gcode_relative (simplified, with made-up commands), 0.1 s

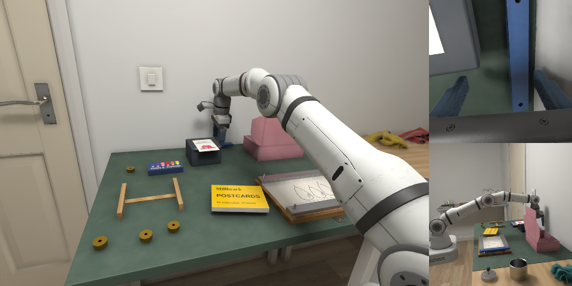R 827 -84 58, 13 -2 -99, 98 -15 14, 84. Camera 28 328 376, 84 -41 -35, -43 -90 4

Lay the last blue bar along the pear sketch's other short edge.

G91 G1 X1.0 Y-0.2 Z-2.5 A0.1 B0.4 C0.0 S83.9
